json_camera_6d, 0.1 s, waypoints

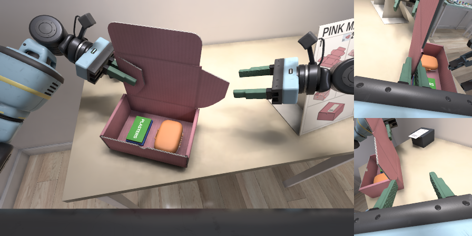R 168 -91 451, -85 -4 52, 36 -76 53, 70. L -117 -104 458, 88 44 20, -27 79 -54, 8. Base. Head 0 56. Camera 1274, 0 -56 -83
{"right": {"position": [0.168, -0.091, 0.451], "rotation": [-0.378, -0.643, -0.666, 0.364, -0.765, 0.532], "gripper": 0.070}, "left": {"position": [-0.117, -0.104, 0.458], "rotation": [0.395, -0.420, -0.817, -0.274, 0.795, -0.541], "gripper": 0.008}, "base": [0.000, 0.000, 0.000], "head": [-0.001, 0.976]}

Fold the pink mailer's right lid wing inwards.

{"right": {"position": [0.152, -0.094, 0.452], "rotation": [-0.393, -0.642, -0.659, 0.368, -0.766, 0.527], "gripper": 0.070}, "left": {"position": [-0.118, -0.104, 0.458], "rotation": [0.395, -0.424, -0.815, -0.265, 0.797, -0.543], "gripper": 0.006}, "base": [0.000, 0.000, 0.000], "head": [0.001, 0.977]}
